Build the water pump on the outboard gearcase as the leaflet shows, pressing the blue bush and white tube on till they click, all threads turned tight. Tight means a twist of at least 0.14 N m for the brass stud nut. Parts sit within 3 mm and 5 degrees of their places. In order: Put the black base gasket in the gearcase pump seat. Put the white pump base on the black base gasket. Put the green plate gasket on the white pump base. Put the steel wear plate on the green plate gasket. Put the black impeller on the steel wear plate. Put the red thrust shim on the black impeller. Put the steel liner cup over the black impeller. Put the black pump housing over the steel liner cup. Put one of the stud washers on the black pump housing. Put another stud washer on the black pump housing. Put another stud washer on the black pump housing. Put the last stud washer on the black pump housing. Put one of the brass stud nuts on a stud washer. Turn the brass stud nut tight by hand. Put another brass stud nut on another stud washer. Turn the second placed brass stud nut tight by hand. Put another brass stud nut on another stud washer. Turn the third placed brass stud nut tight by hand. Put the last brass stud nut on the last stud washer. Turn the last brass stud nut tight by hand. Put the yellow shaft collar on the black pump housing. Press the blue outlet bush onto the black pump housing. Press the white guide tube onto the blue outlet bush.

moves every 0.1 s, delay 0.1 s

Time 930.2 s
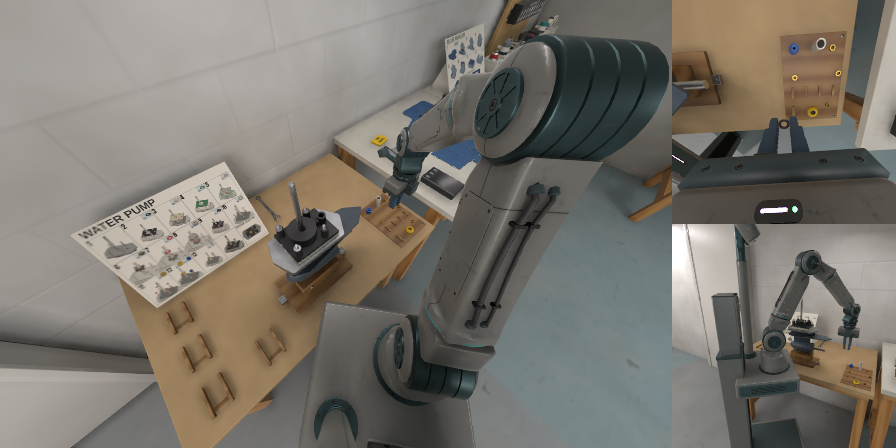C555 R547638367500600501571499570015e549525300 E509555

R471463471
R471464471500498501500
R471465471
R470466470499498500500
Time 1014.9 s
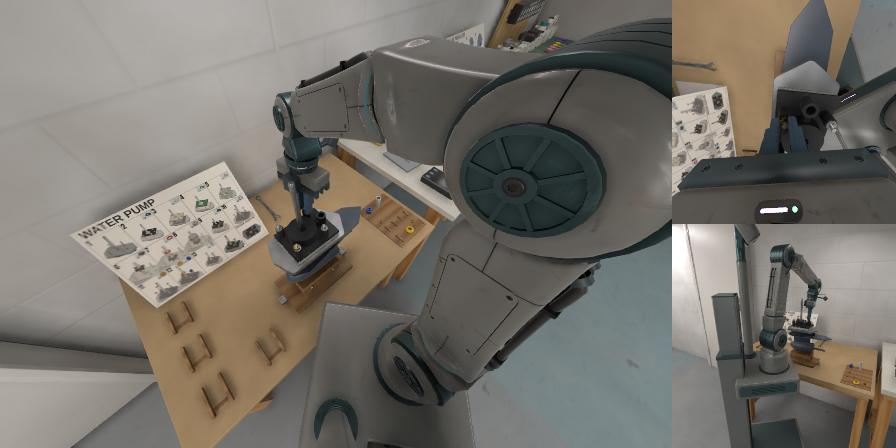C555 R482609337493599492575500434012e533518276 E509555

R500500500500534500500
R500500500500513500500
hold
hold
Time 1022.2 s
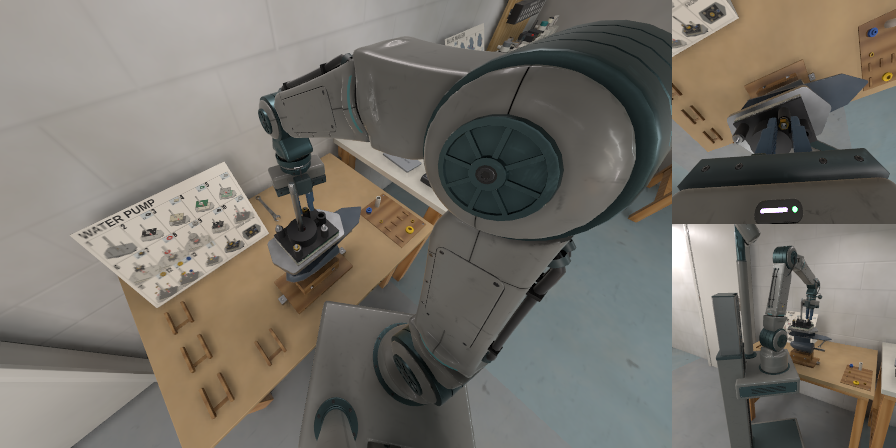C555 R482609337506599491585500552019e530519279 E509555

R501500500500466500500
R501499500500487500500
R500499500
hold
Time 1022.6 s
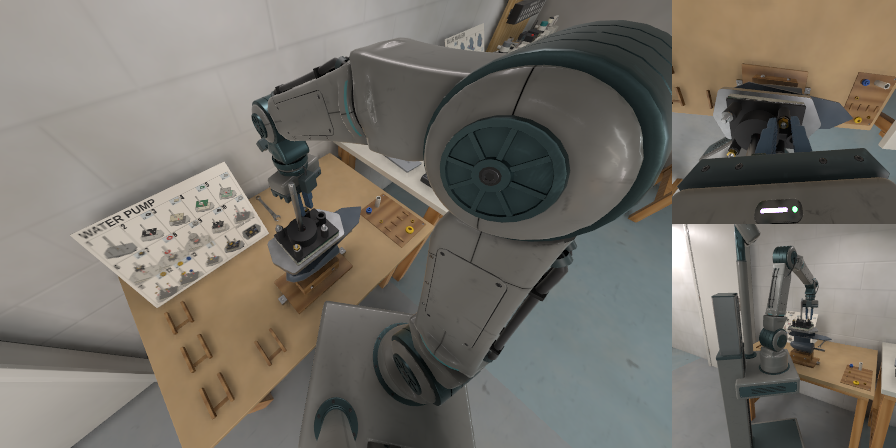C555 R482609337509599494557500582019e530519279 E509555

hold
hold
R501500500500523500490
R500500500500547500500
R500500500500557500500
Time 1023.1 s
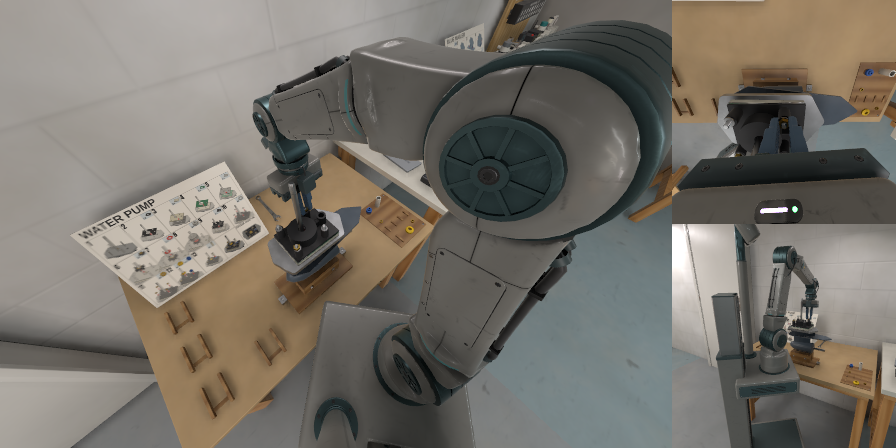C555 R482609337508599492574500567012e530519279 E509555

R500500500500557500500
R500500500500557500497
R500500500500558500497
R500500500500558500497
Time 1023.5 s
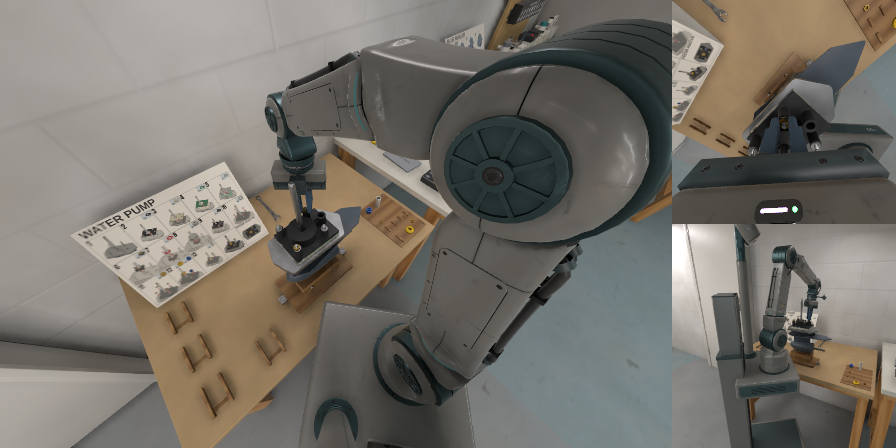C555 R482609337499599489600500490012e531519278 E509555

R501500500500557500500
R501500500500557500500
R501500500500554500500
R501500500500535500500
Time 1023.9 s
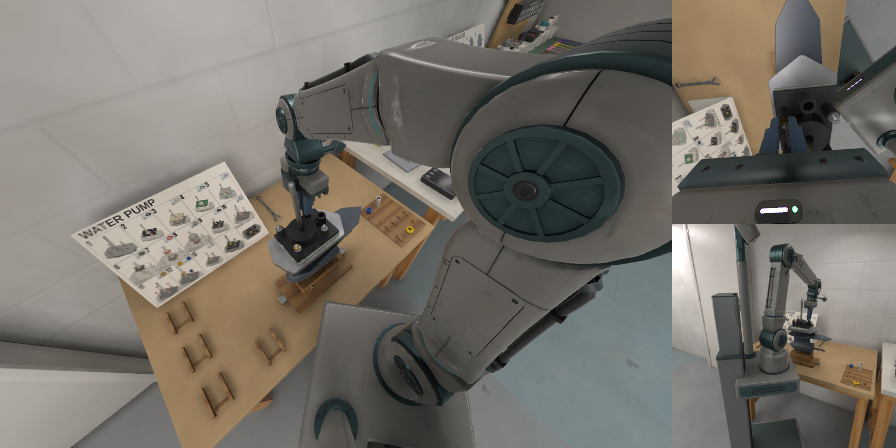C555 R482609337491599494560500420012e534518275 E509555

hold
hold
hold
R501500500500476499507
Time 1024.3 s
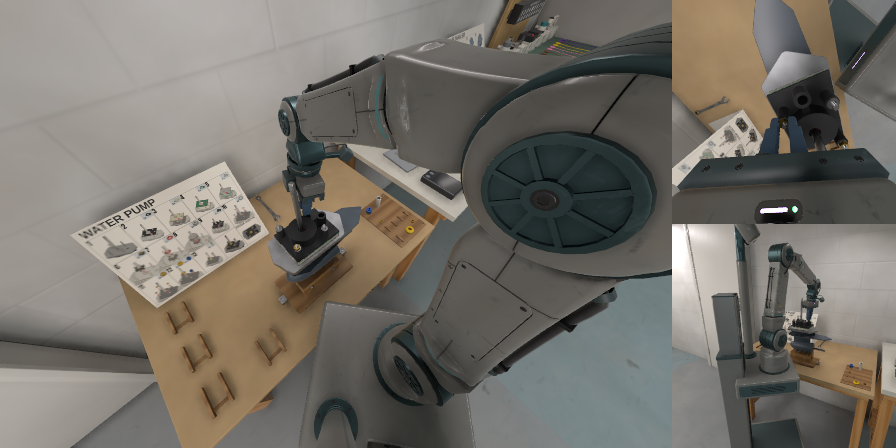C555 R482609337490599496542501409012e535518273 E509555

R501500500500453499500
R501500500500443500500
R500500500500443500500
R500500499500442500500
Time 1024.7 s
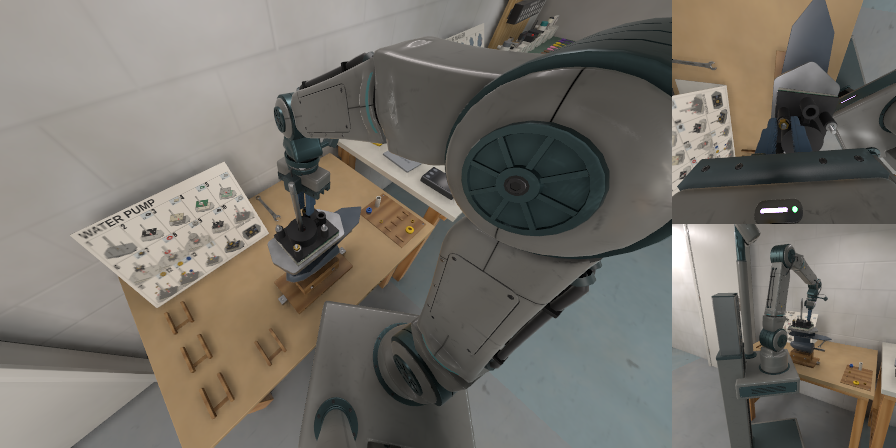C555 R482609337495599491588500452019e533518276 E509555

R500500500500442500500
R500500500500443500500
R500500500500443500500e494501502
R500500500500442500500
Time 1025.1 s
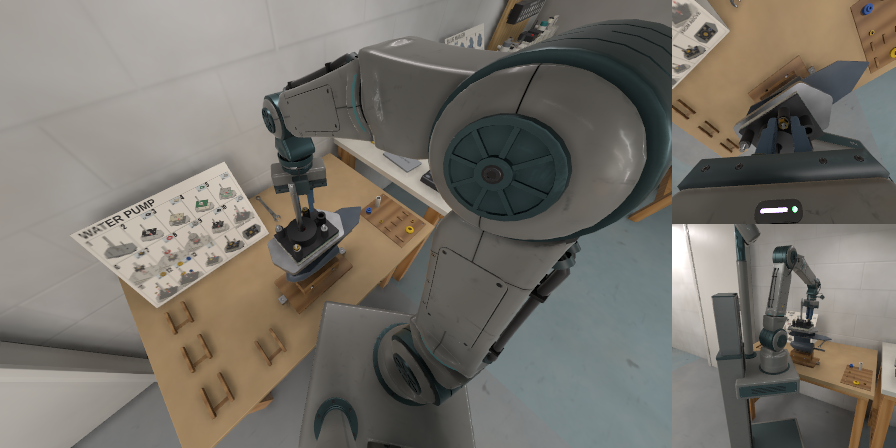C555 R482609337503599490594500533019e531519279 E509555

R500500500500446500500
R501500500500466500500
R500500500500487500500
hold
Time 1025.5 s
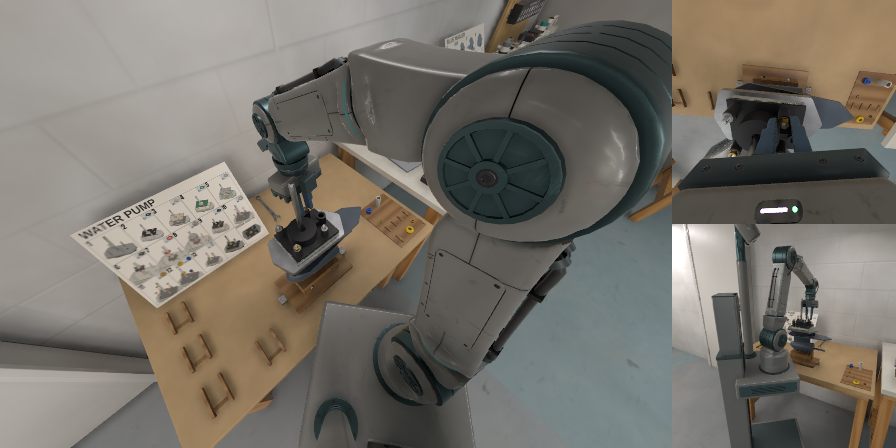C555 R482609337509599494558500582019e530519279 E509555

hold
R501500500500524500490
R501500500500547500500
R500500500500557500500
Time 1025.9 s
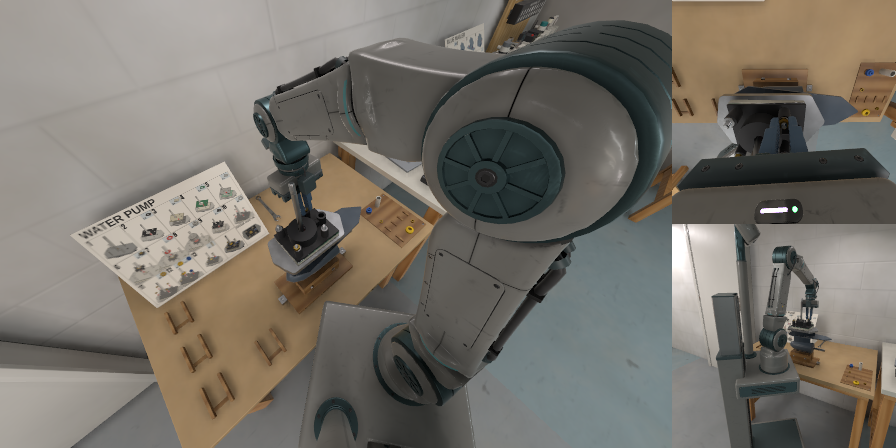C555 R482609337507599492574500567012e530519279 E509555

R500500500500558500500
R500500500500558500500
R500500500500557500500
R500500500500557500500
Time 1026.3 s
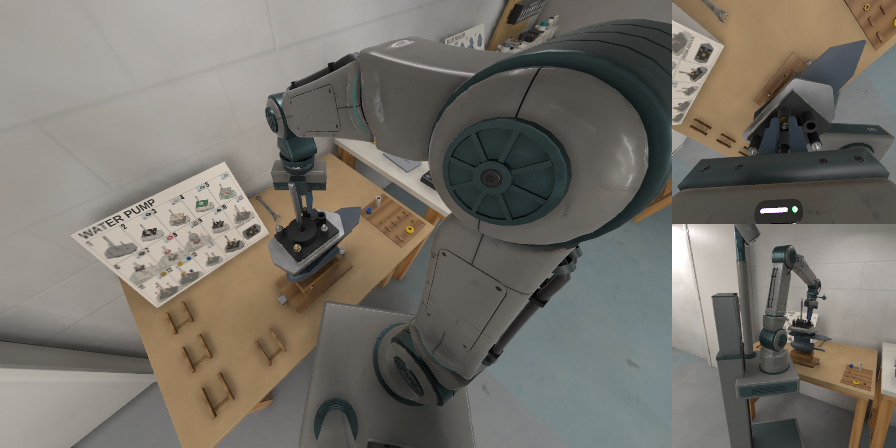C555 R482610337499599490599500490012e531519278 E509555

R501500500500557500500
R501500500500558500500
R501500500500554499500
R501500500499534499500
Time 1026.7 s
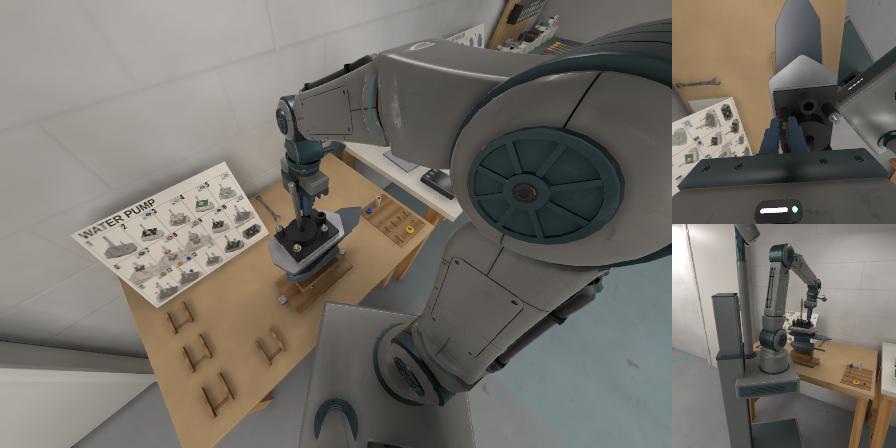C555 R482610337491599494559501420012e533518274 E509555

R501500500500513500500
R501500500500502500500
hold
R501500500500496500510
